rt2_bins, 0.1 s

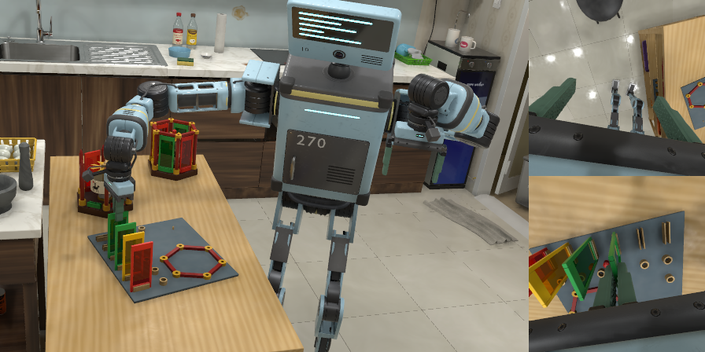R 466 -559 152, 0 0 -100, -74 -67 0, 5. L 549 212 460, 0 0 -100, 0 -100 0, 110. Base. Camera 1977 6 1025, -91 -9 -41, -15 98 11

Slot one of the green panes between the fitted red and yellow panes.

0 125 127 141 128 128 126 255 128 128 128 128 128 128 0 128 128 128
